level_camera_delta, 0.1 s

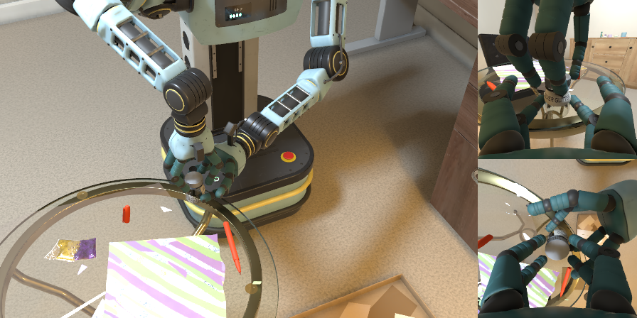R -95 884 873, 0 100 -1, 92 0 40, 32, tips 19 -24 131, 19 25 131, -19 25 131, -19 -25 131. L -91 912 880, -62 0 -78, -78 0 62, 112, tips 19 66 131, 19 -66 131, -19 -26 134, -19 26 134. Camera 1550, 0 69 72, 100 0 0

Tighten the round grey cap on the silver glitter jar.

R500501500500500500492t500505500i500495500m500495500r500505500 L500500500t500500500i500500500m500515497r500486497
